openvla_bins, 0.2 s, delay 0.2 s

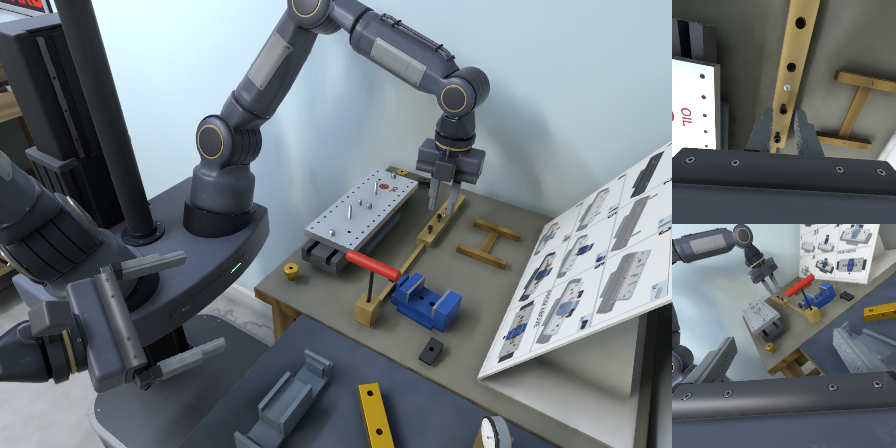R -168 92 533, 78 -21 59, 49 79 -36, 110. L 204 -37 871, -2 80 60, 89 28 -35, 24. Base. Camera 547, 2 -80 -60

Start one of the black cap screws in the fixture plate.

128 128 128 128 128 128 255 128 132 131 129 128 128 56 128 128 128
